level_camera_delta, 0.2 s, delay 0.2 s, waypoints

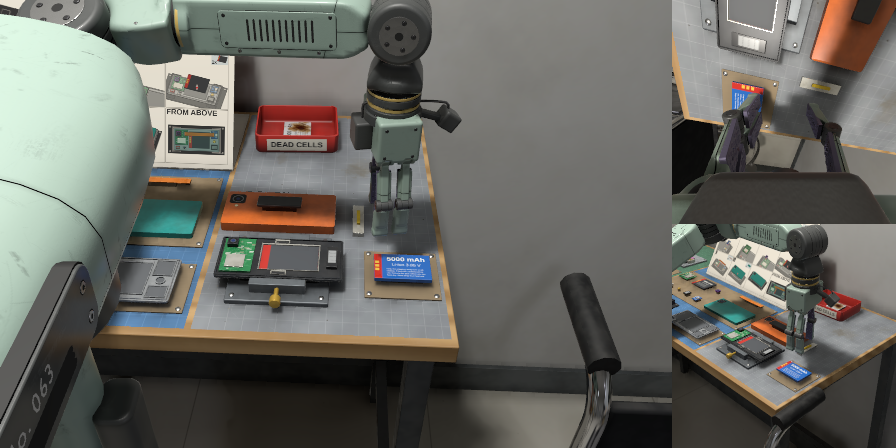R 75 489 671, 0 100 1, -19 -1 98, 59. Base. Camera 559, 2 61 79, 100 -3 0

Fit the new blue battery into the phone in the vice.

R520503455499522500500 B499500500
